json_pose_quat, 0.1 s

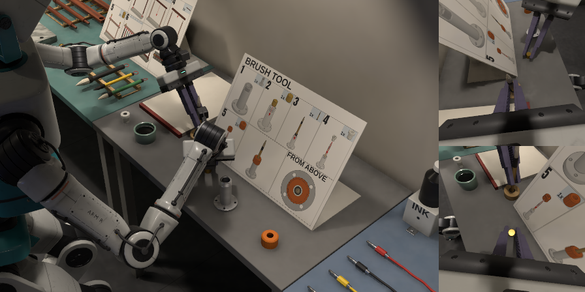R 513 -84 26, 20 53 -82, 94 -34 0, 19. L 548 57 66, 18 -54 -82, -95 -31 0, 10. Camera 51 -1197 1075, 32 71 -63, 91 -41 0
{"right": {"position": [0.513, -0.084, 0.026], "rotation": [0.170, -0.783, -0.546, -0.245], "gripper": 0.019}, "left": {"position": [0.548, 0.057, 0.066], "rotation": [0.176, 0.772, -0.561, 0.242], "gripper": 0.010}}

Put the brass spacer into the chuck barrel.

{"right": {"position": [0.513, -0.089, 0.051], "rotation": [0.169, -0.783, -0.545, -0.246], "gripper": 0.000}, "left": {"position": [0.548, 0.056, 0.090], "rotation": [0.175, 0.771, -0.562, 0.243], "gripper": 0.000}}
